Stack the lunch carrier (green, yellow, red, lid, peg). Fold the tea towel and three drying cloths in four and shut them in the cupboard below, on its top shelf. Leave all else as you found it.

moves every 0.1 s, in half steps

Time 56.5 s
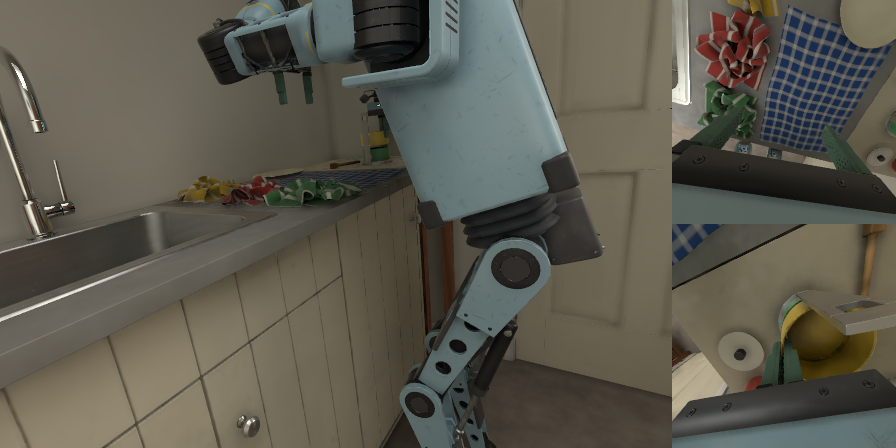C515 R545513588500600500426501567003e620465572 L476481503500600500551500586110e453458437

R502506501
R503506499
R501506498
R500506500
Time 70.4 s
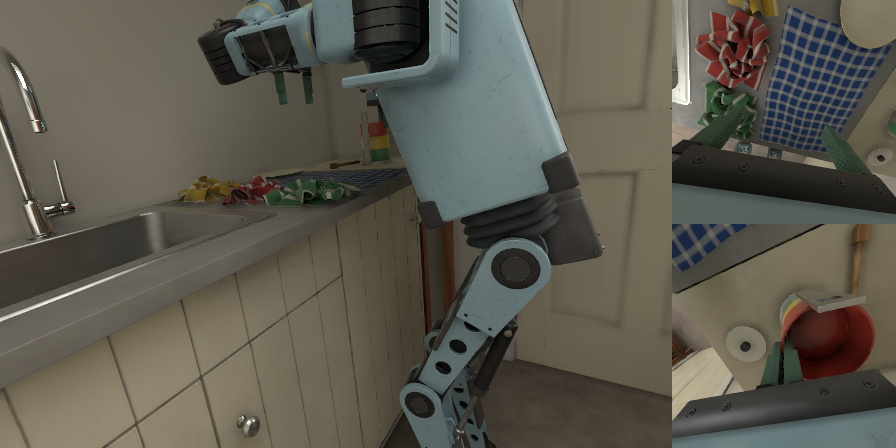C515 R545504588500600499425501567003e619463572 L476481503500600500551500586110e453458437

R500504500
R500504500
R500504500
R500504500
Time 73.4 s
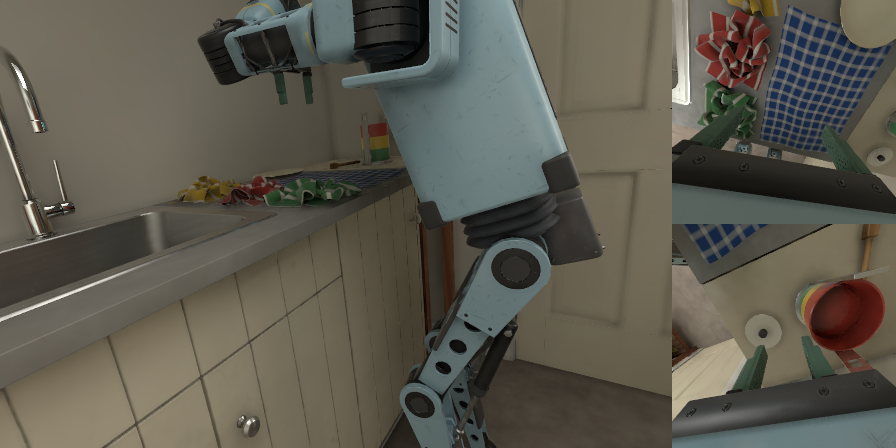C515 R557494582500600500425500567050e627468568 L476481503500600500551500586110e453458437

R548514475498500499500
R541528481
R534544486e538526468
R530556491e538522466
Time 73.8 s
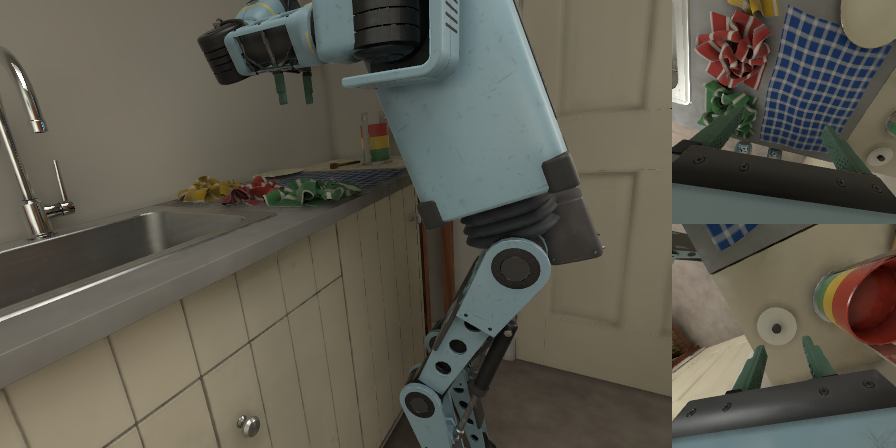C515 R566501578500600499426501567050e635475561 L476481503500600500551500586110e453458437

R526560496e533518468
R523562497
R520556498
R514552497
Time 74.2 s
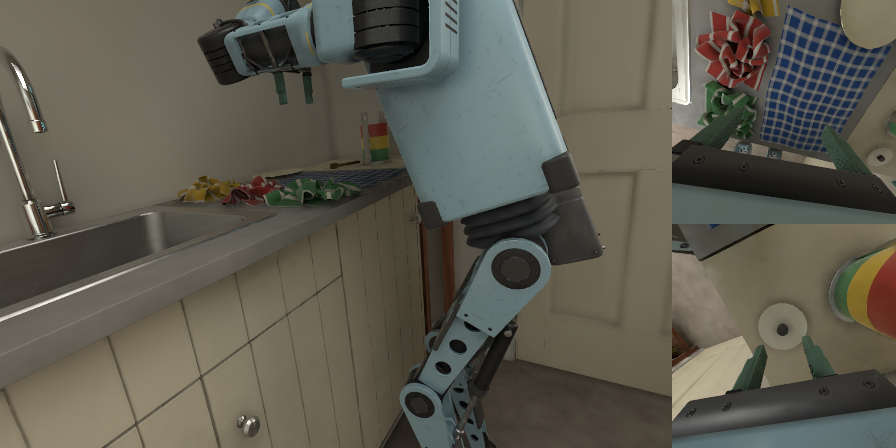C515 R571514577500600499425501567050e642479555 L476481503500600500550500586110e453458437

R508548497
R503538497
R501532498
R500522500
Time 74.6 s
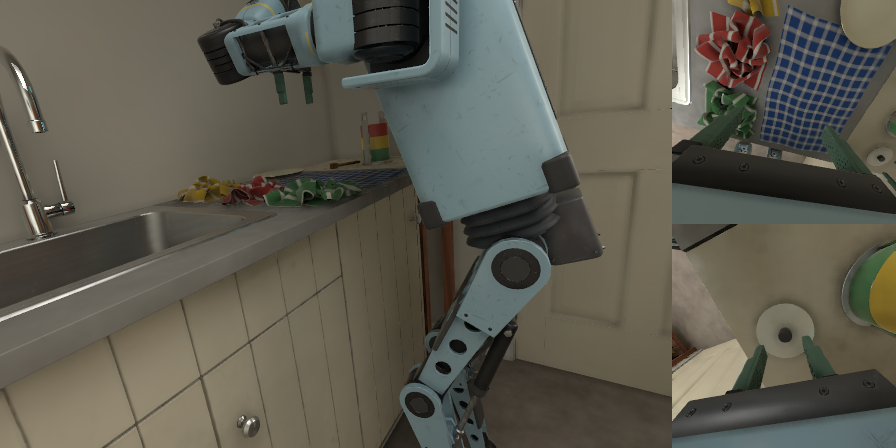C515 R572523577501600499425501567050e644480552 L476481503500600500551500586110e453458437

R500512500
hold
hold
hold
R500504500
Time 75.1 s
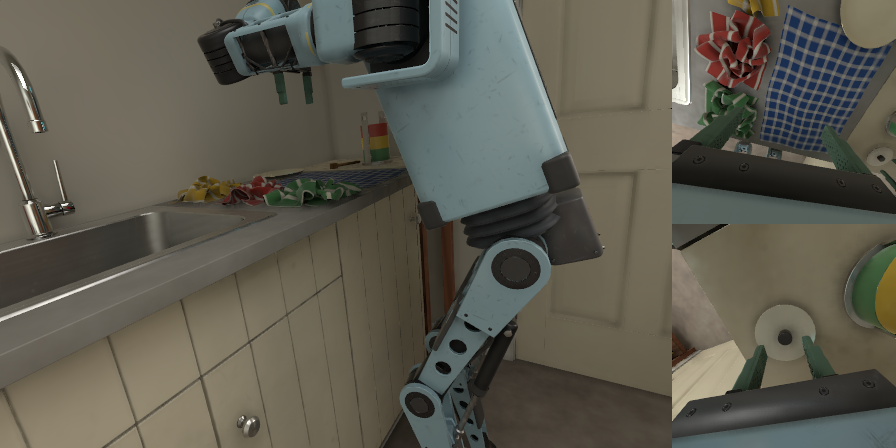C515 R572524577501600499426501567050e644480552 L476481503500600500551500586110e453458437

R500508500500500500495
R502518501
R503526499500500500494
R503530499
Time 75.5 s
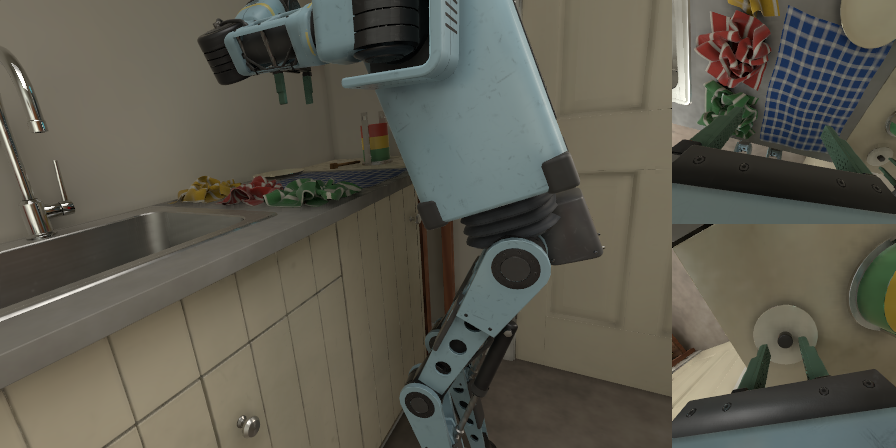C515 R572527577501600499426501567040e644481551 L476481503500600500551500586110e453458437

R502530501
R502524501
R500518500
R500512500
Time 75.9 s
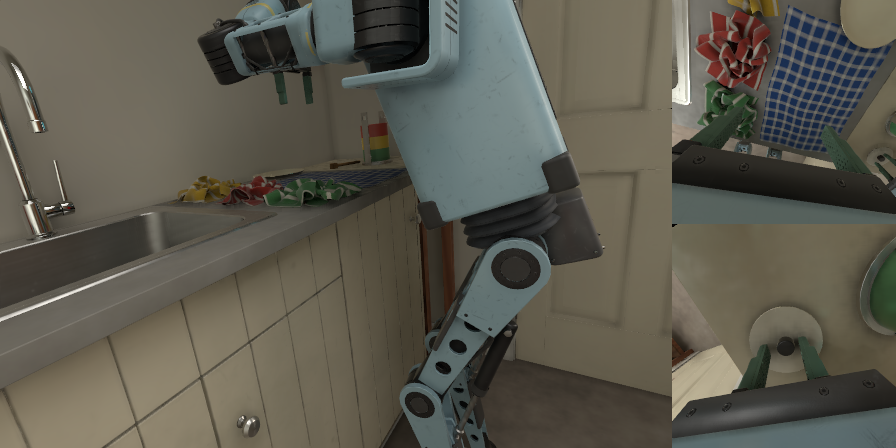C515 R573533577501600499426501567040e645481551 L476481503500600500551500586110e453458437

R500508500
hold
R500502500
hold
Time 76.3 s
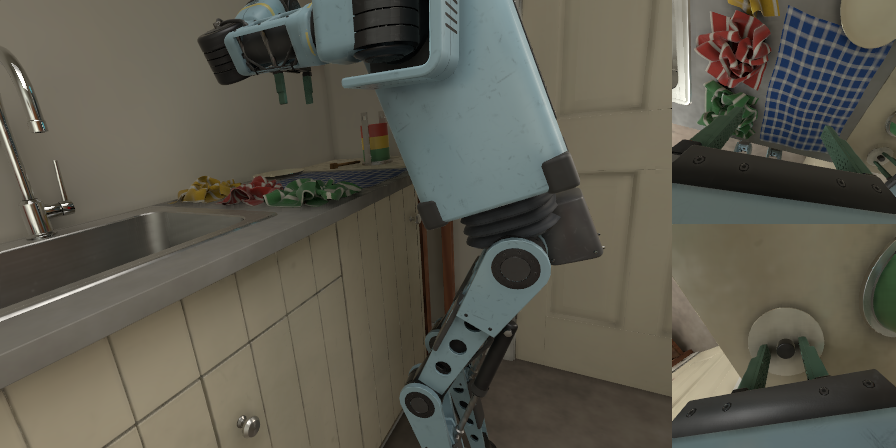C515 R573534577501600499426501567040e645481551 L476481503500600500551500586110e453458437

hold
hold
R500500500500500500480
hold
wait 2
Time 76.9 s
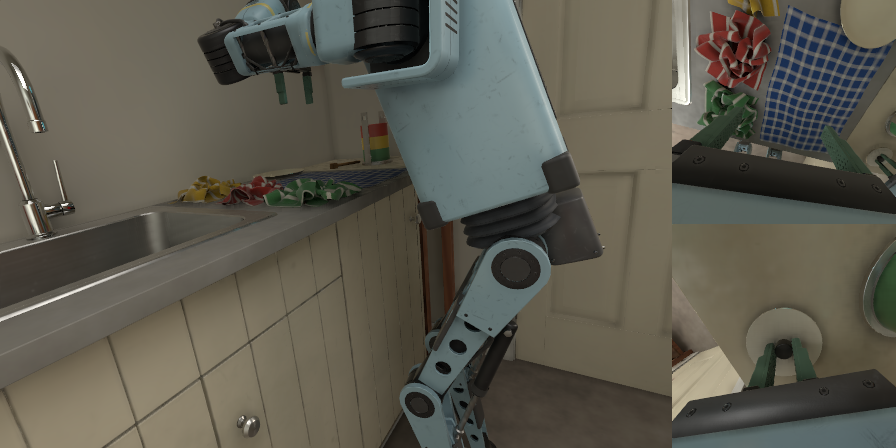C515 R572534577501600499426501567023e645481551 L476481503500600500551500586110e453458437

R500500500500500500495
hold
R500500500500500500490
R500500500500500500490
R500500500500500500490
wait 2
R500496500
R500492500e504492500
R500484500
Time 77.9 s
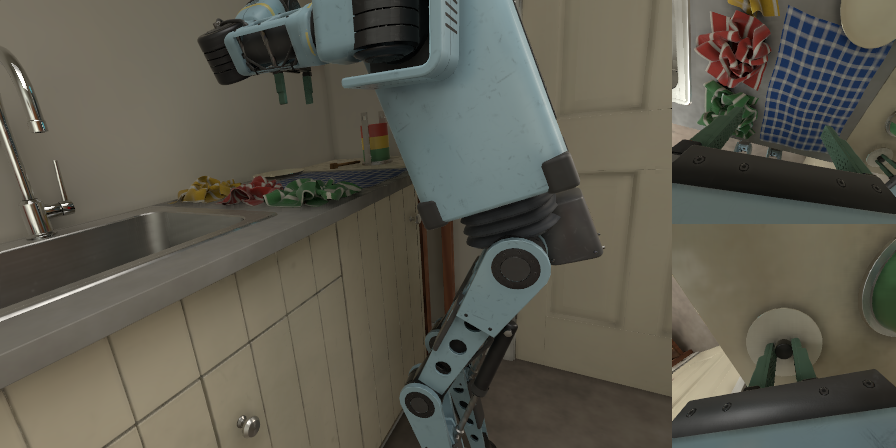C515 R573534577500600499426501567023e645481551 L476481503500600500551500586110e453458437

R498476499
R497466501
R496458500
R490446498
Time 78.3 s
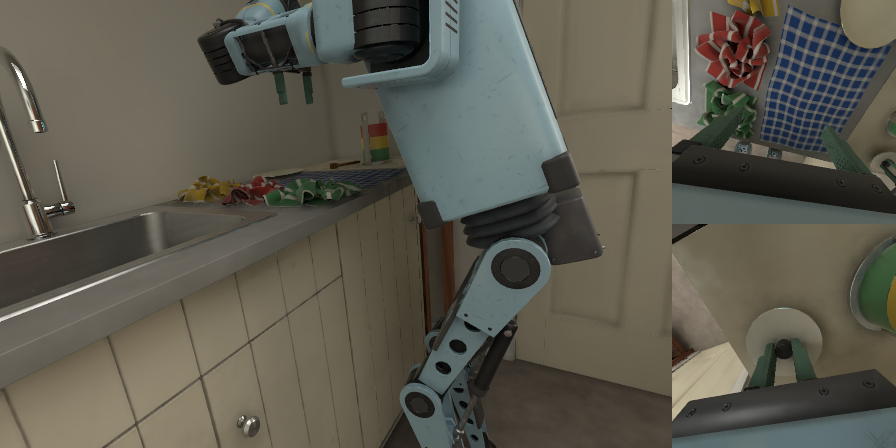C515 R572527577500600499425501567023e644480552 L476481503500600500551500586110e453458437

R484436497
R479428498
R477424497
R477422497
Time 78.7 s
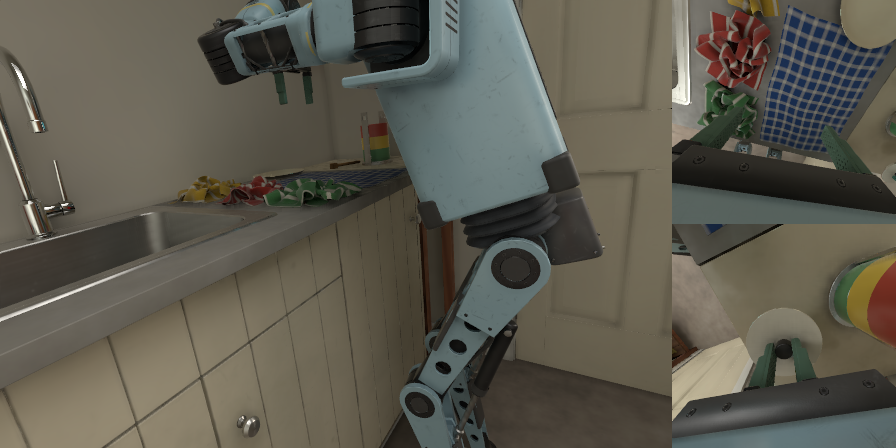C515 R568511576500600499426501567023e640478557 L476481503500600500551500586110e453458437

R476424496
R474430500
R472440503
R467460512
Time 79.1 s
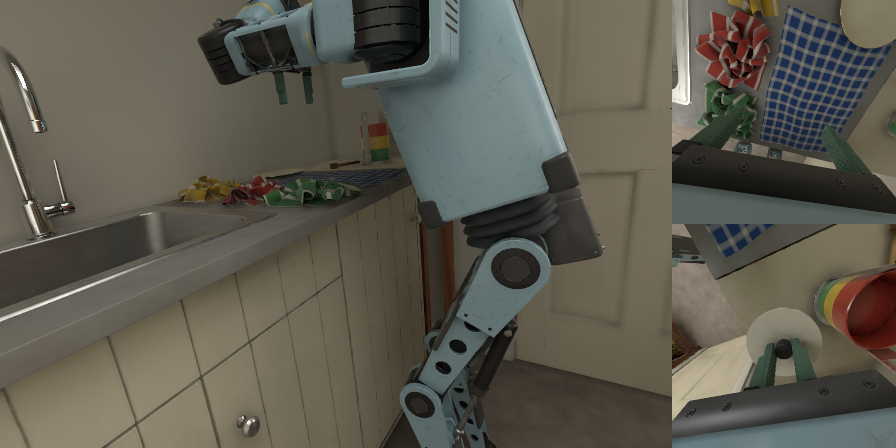C515 R563497576500600499425501567023e632472564 L476481503500600500551500586110e453458437

R460480522
R455494529
R454500531
R461502529
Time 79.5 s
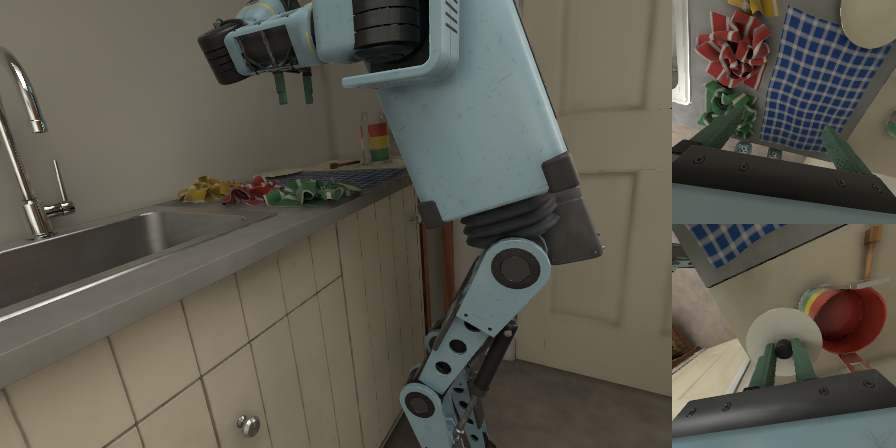C515 R554493581501600499426501567023e624466570 L476481503500600500551500586110e453458437

R467502527
R472502525
R475500522
R485500515
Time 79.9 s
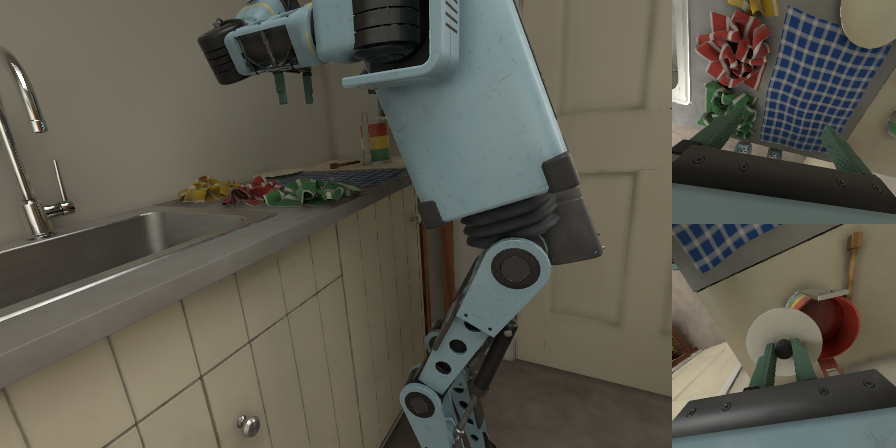C515 R547494587501600499425501567023e619462572 L476481503500600500551500586110e453458437

R492500508
R497500503
hold
hold
hold
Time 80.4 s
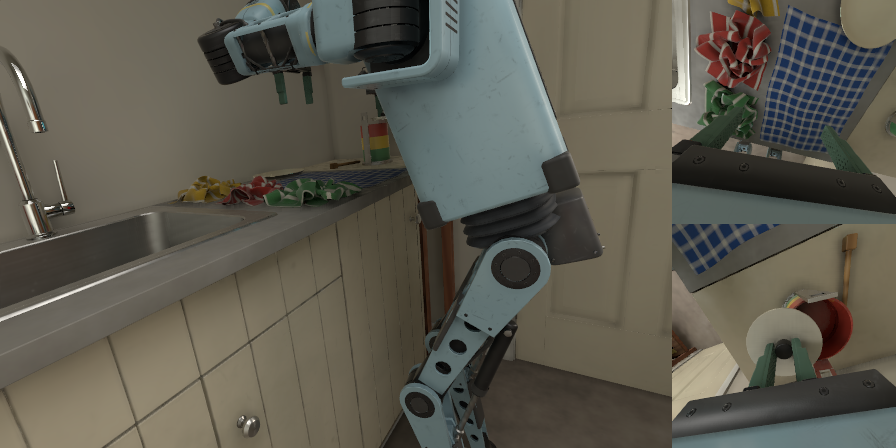C515 R545494588500600499425501567023e618461573 L476481503500600500551500586110e453458437

R497500503
R493500506
R492500508
R492500508
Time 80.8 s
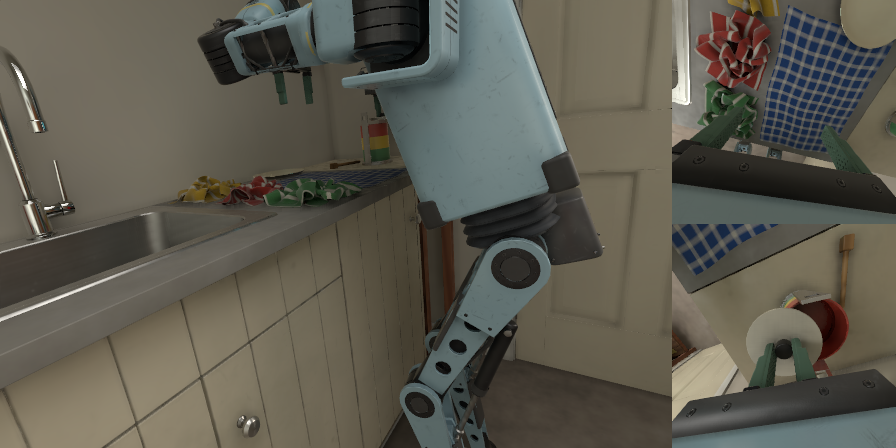C515 R544494589500600499425501567023e617460573 L476481503500600500551500586110e453458437

R491500507
R491500507
R491500507
R492500508
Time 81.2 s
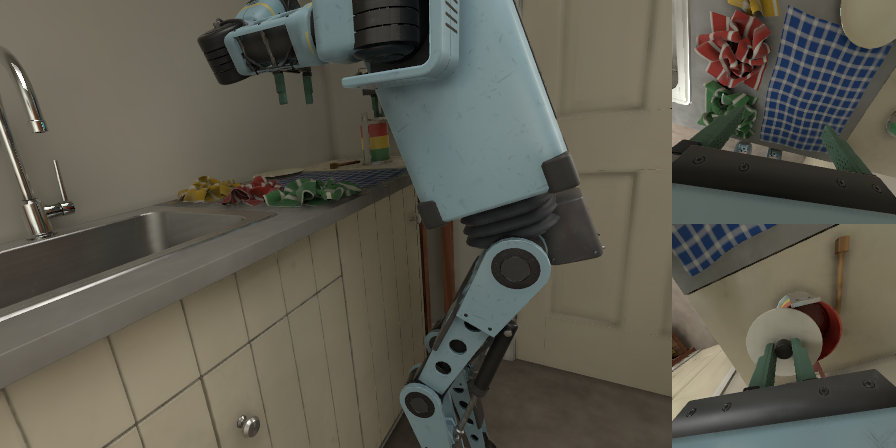C515 R542494591500600499425501567023e615459574 L476481503500600500551500586110e453458437

R492500508
R492500508
R491500507
R491500507
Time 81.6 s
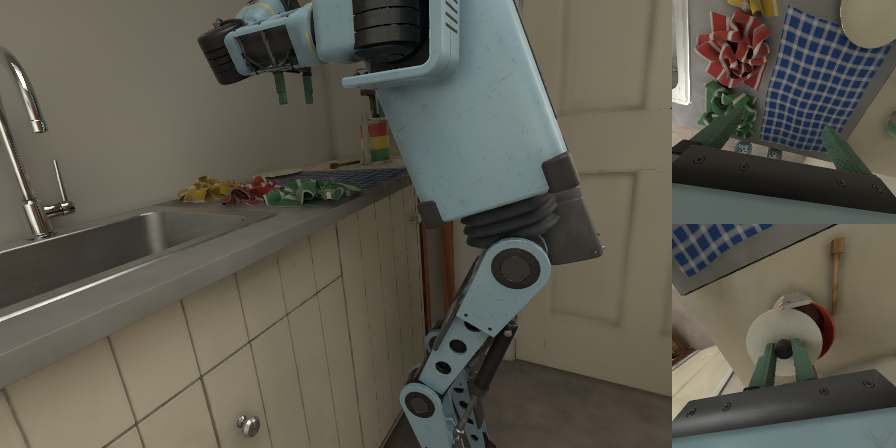C515 R540494592500600499425501567023e613458575 L476481503500600500551500586110e453458437

R492500508
R492500508
R491500507
R491500507
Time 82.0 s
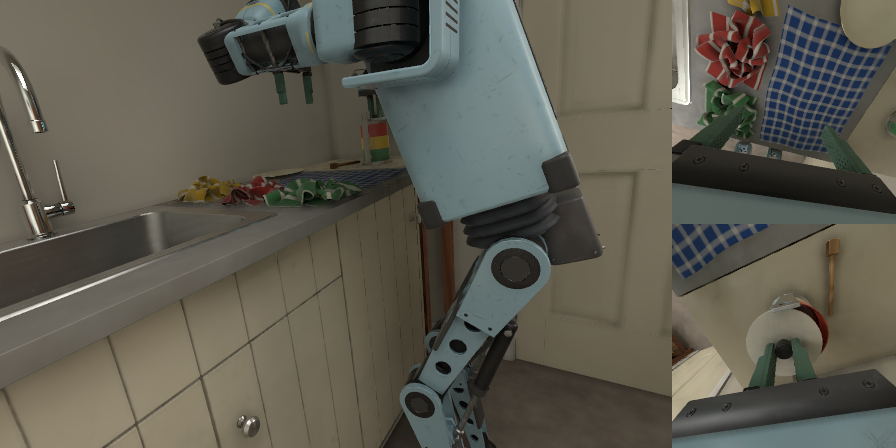C515 R539494594500600499425501567023e611457575 L476481503500600500551500586110e453458437

R492500509
R492500508
R492500508e492502503
R492500508e491502505
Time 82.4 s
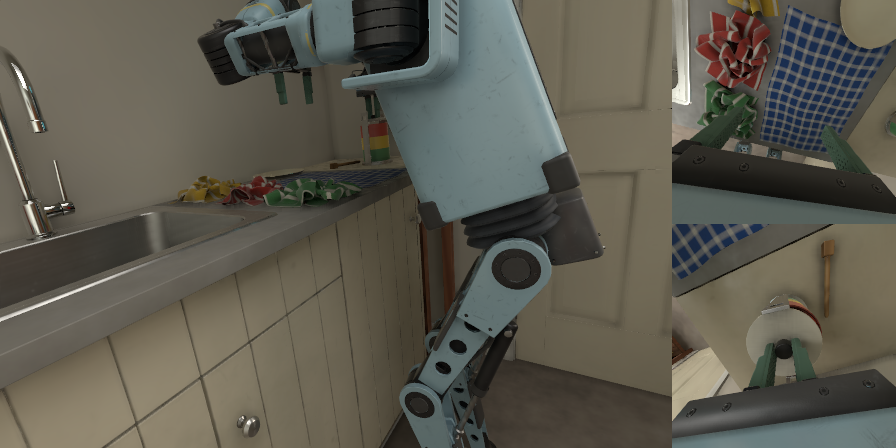C515 R537495596500600499425501567023e609456576 L476482503500600499550500586110e453459437

R492502508e494500504
R494502504e497498501
R497506501
R500508500
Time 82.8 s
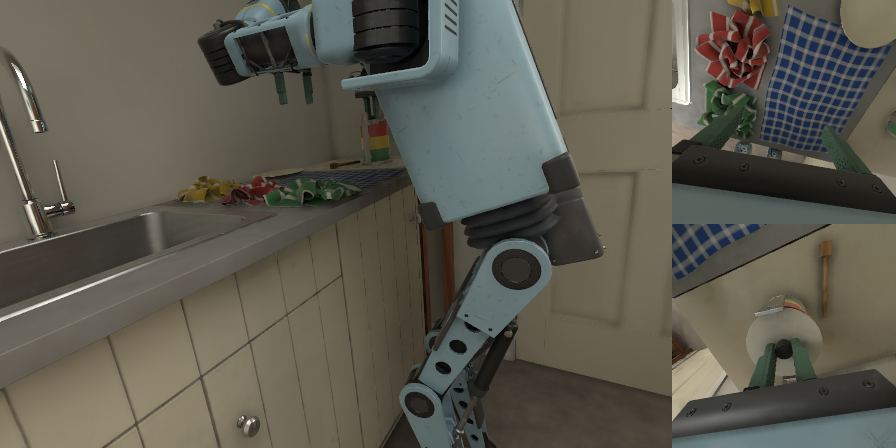C515 R536495596500600499425501567023e608456576 L476482503500600500551500586110e453459437

R500508500
R500506500
R501504498
R501506498
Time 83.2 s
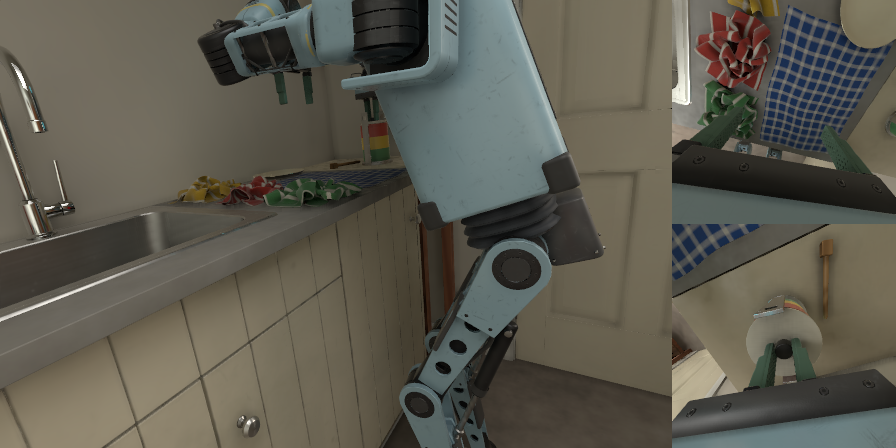C515 R536497596500600499425501567023e608457576 L476481503500600500551500586110e453459437

R500506500
R500504500
R500504500
R500504500
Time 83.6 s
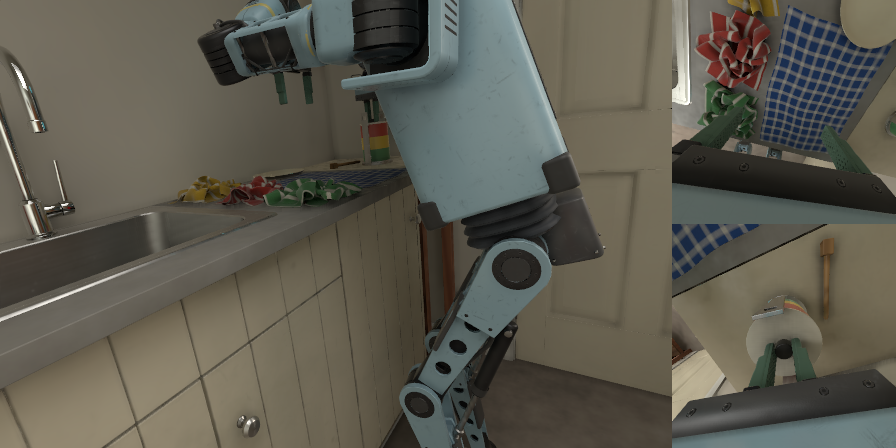C515 R536498596500600499425501567023e608457576 L476481503500600500551500586110e453459437

R500504500
R500504500
R500504500
R500504500
R500506500
R500500500
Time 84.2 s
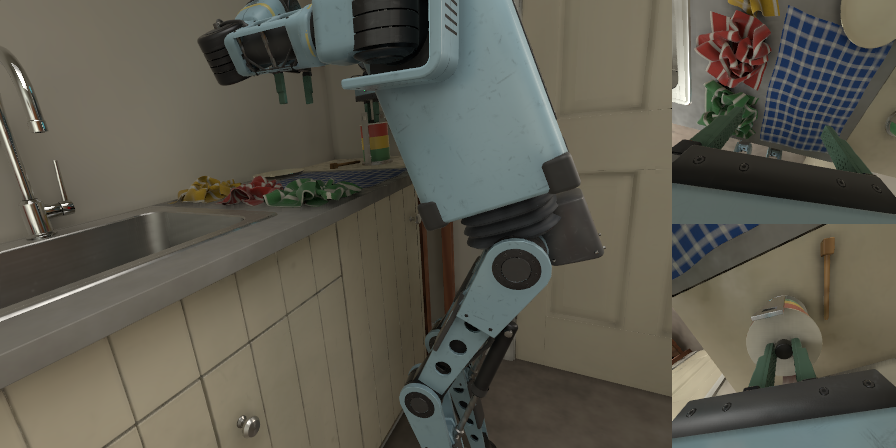C515 R536498596500600499425501567023e609457576 L476482503500600500551500586110e453459437

hold
hold
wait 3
R500500500500500500517
hold
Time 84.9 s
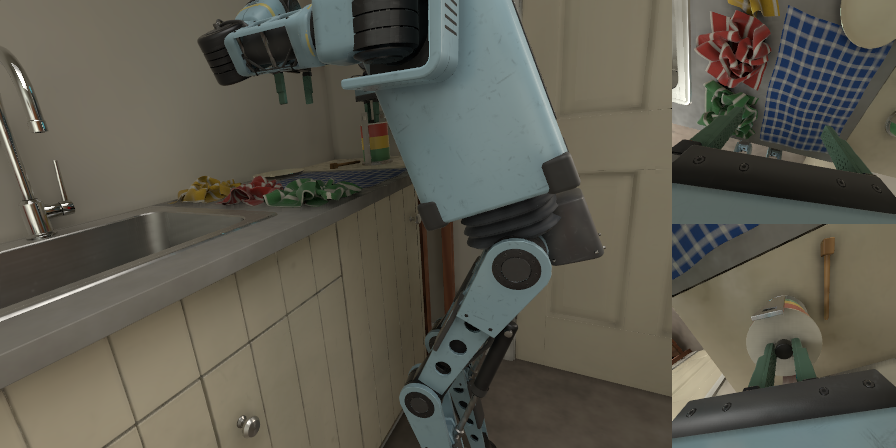C515 R536498596500600499425501567023e609457576 L476481503500600500551500586110e453459437

hold
hold
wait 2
R500496500
R500490500
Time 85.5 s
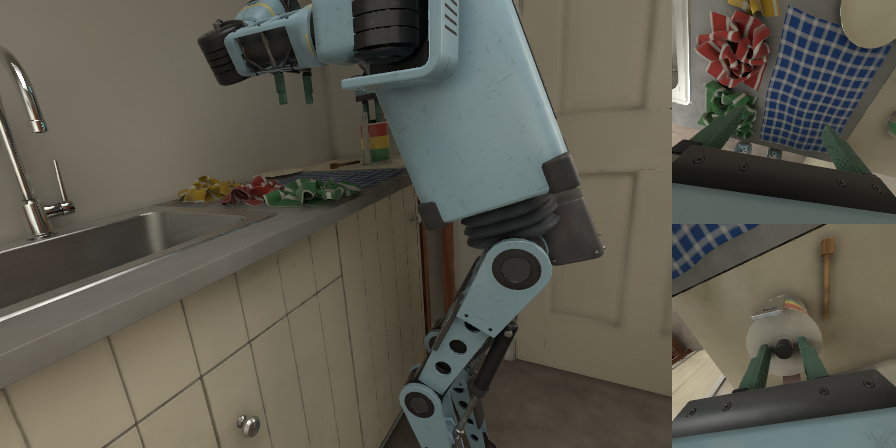C515 R536498596500600499425501567040e609457576 L476481503500600500551500586110e453459437

R500478500
R500466500
R500456500
R498452499
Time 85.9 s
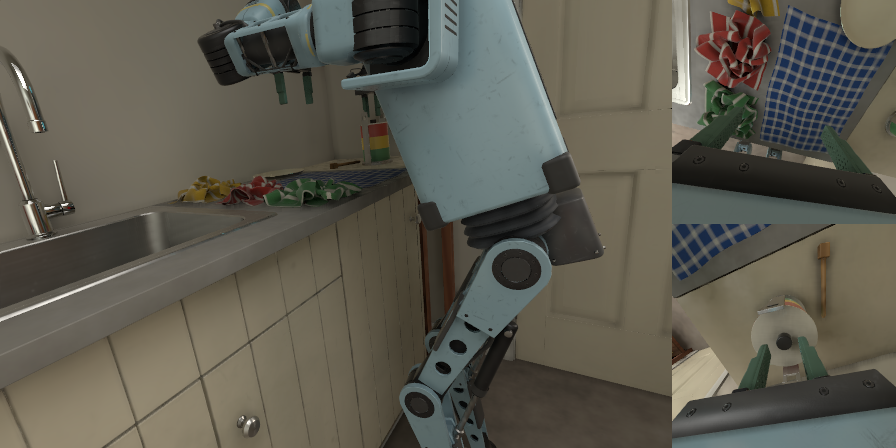C515 R536491596500600499425501567040e608455576 L476481503500600500551500586110e453459437

R494456499
R485462500500502500500
R464478498500504500500
R446492494500504500503
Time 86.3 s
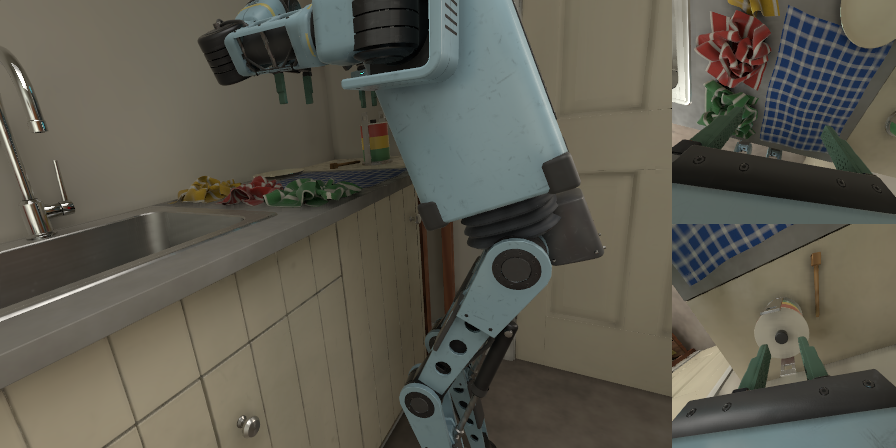C515 R532483596500600499426501568040e603451577 L476481503500600500551500586110e453459437

R433504495501504498500
R424508494502504501500
R423512493502504501500e435484505
R424510494502504501500e436492503
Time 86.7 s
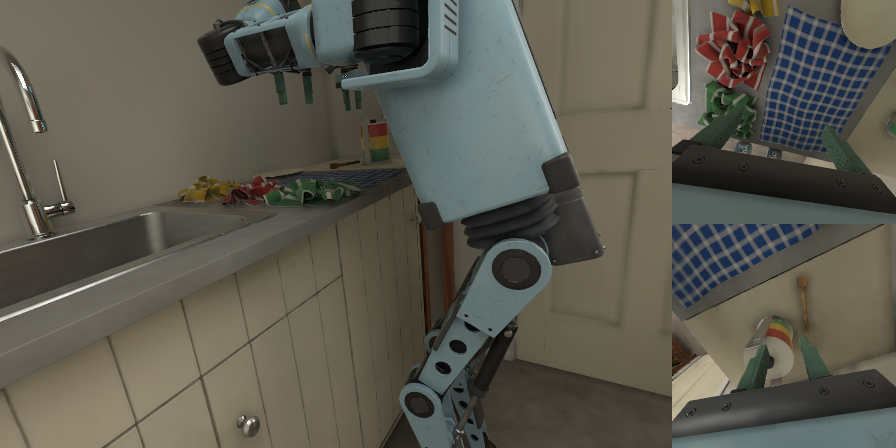C515 R516485594500600499428501570043e590446578 L476481503500600500551500586110e453459437

R424510494502506501500e431486499
R424512494e430486496
R431516494500504500503
R440524494502504501500
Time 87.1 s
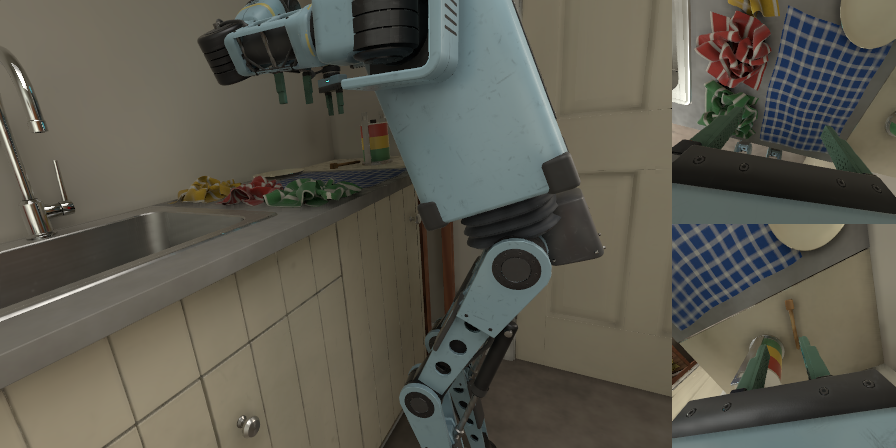C515 R500487593500600500431501572043e574443577 L476481503500600500551500586110e453459437

R460542496
R477558499499502502500
R491570501
R500578500
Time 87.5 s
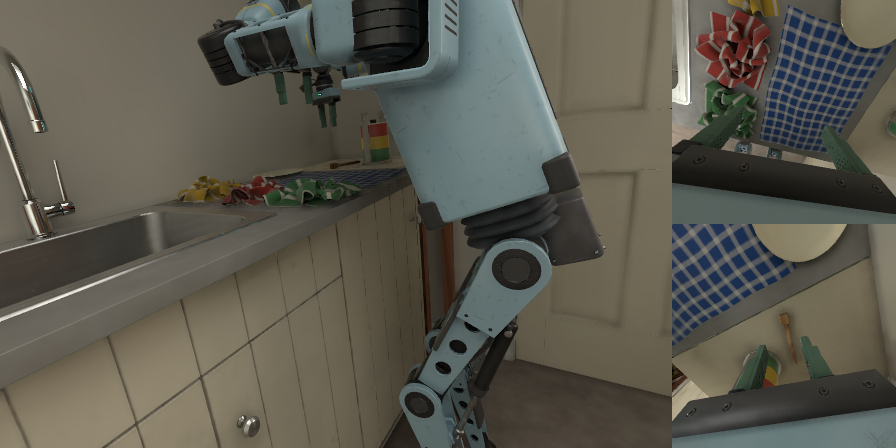C515 R493499592500600500432500574046e569446577 L476481503500600500551500586110e453459437

R502574501
R500562500e499510502
R500544500e498500499
R500522500
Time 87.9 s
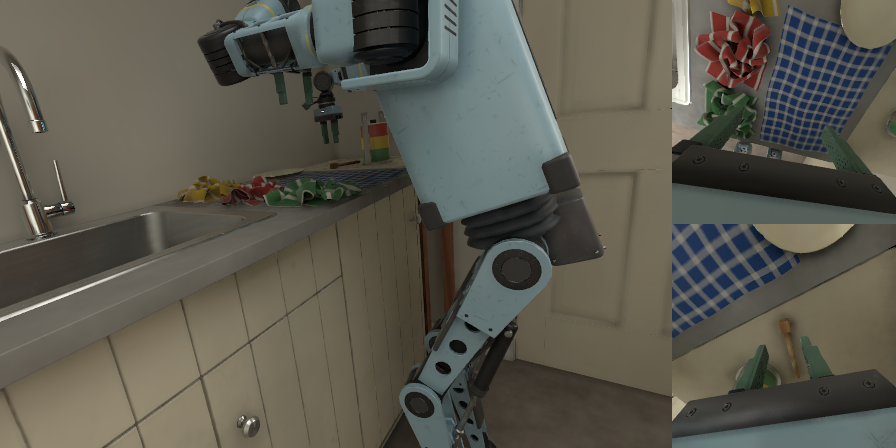C515 R494512592500600500432500574046e569449578 L476482503500600500551500586110e453459437

R500508500
hold
hold
hold
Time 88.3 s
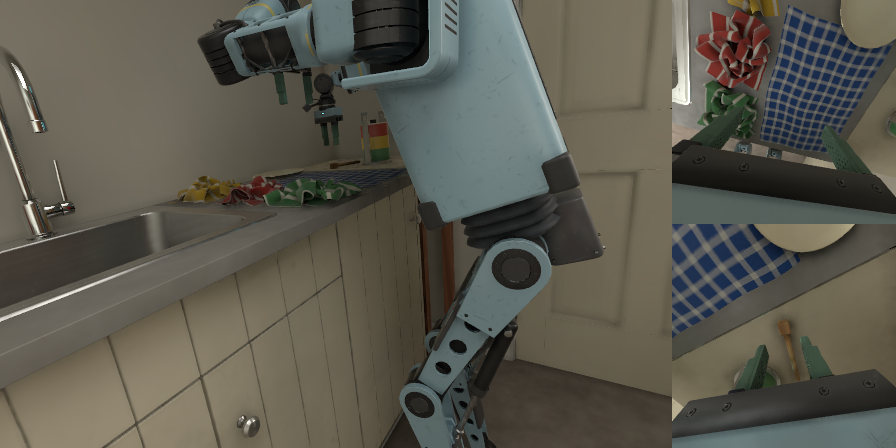C515 R494514592500600500432500573046e569450578 L476482503500600500551500586110e453459437

Re499488497
Re494472493
Re495468491
Re491464490
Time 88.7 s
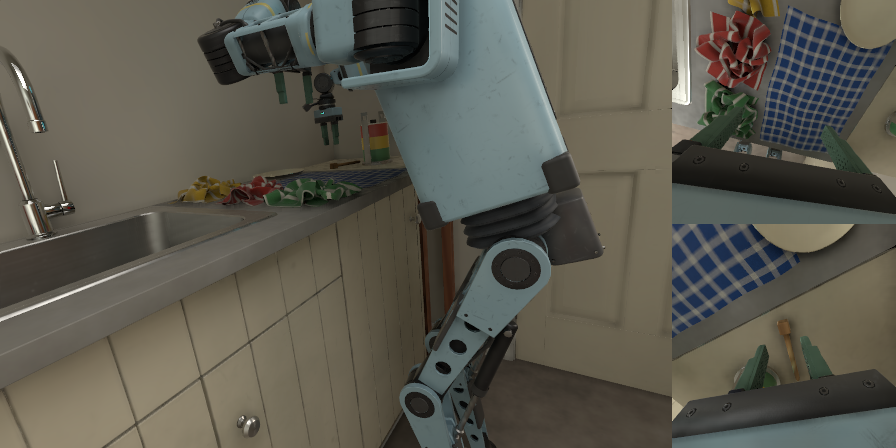C515 R494514592500600500432500573046e568445576 L476481503500600500551500586110e453458437

Re489464489
Re488464486 Le499496497
Re488468486
Re485468485
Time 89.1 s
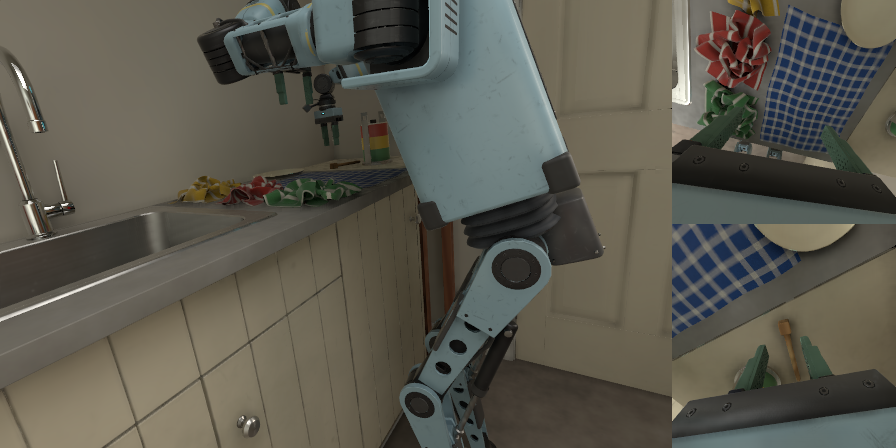C515 R494514592500600500432500573046e565438574 L476481503500600500551500586110e453458437

Re483460480
R500500500e481464479
R500498500e486472483
R500496500502500501500
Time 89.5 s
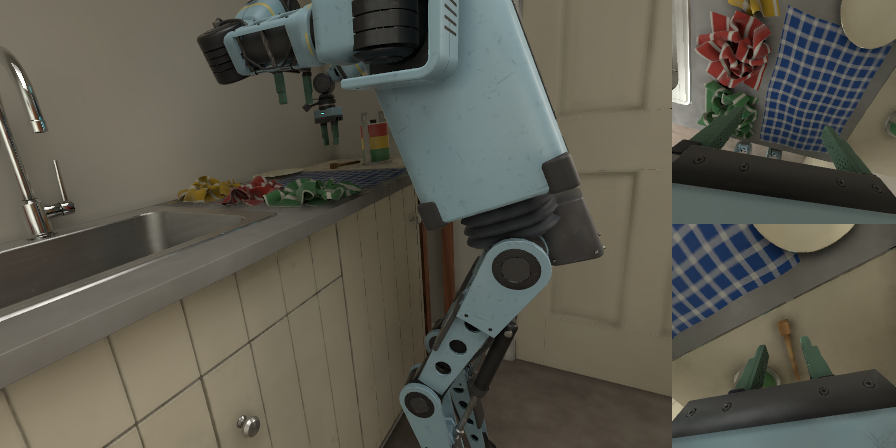C515 R493514592500600500432500573046e561430570 L476481503500600500550500586110e452458437

hold
hold
hold
hold
R500504500
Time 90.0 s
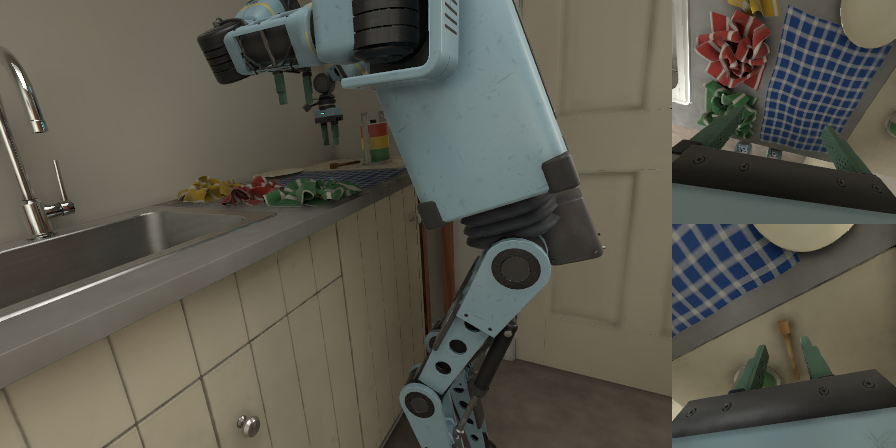C515 R494514592500600500432500573046e561430569 L476482503500600500551500586110e453458437

R500512500500500500497e501514507
R500524500e505526513
R500538500498500499497e501532513
R501546498e495530511
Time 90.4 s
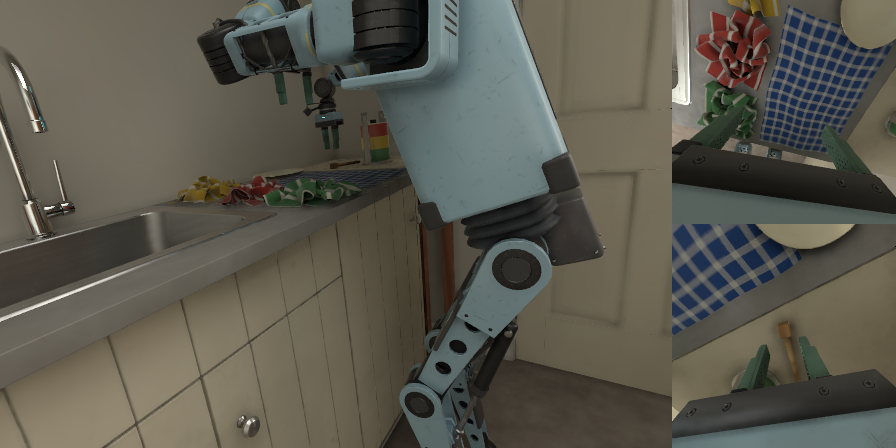C515 R494519592500600500432500573042e562434571 L476481503500600500550500586110e452458437

R501550498
R501548498
R501546498
R500538500502500501497
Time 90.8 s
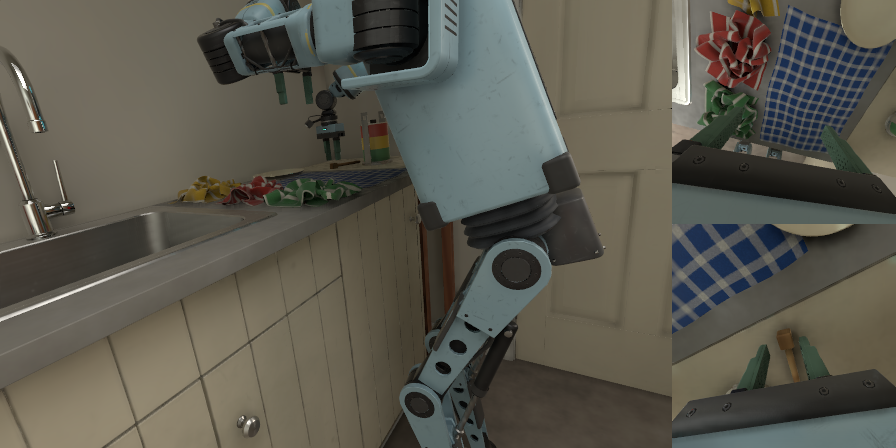C515 R494530592500600499432500573042e560440573 L476481503500600500551500586110e453458437

R500532500500500500497
R500524500
R500518500
R500512500
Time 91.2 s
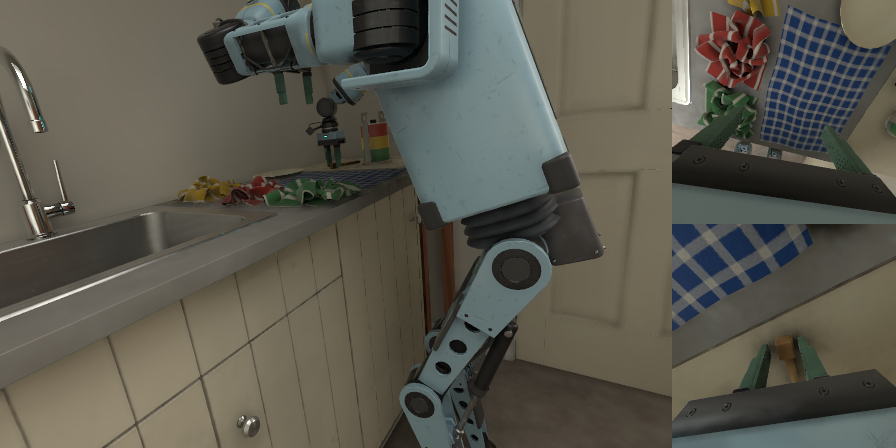C515 R494535592500600499432501574039e558443573 L476481503500600500551500586110e452458437

R500508500
hold
hold
R500500500502500501481
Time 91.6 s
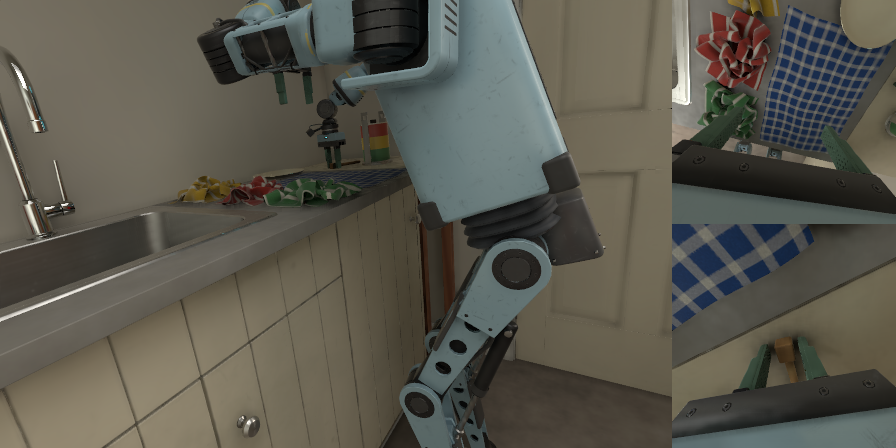C515 R493536592500600500432500574039e558443573 L476481503500600500551500586110e452458437

hold
hold
hold
R500500500498500499490
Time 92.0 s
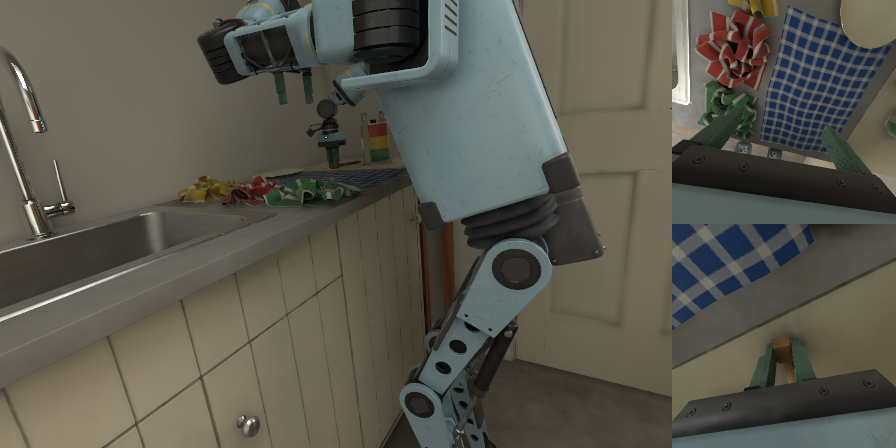C515 R494536592500600500432500574021e558443573 L476481503500600500551500586110e452458437

R500500500498500499490
R500500500500500500490
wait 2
R500496500
R500490500
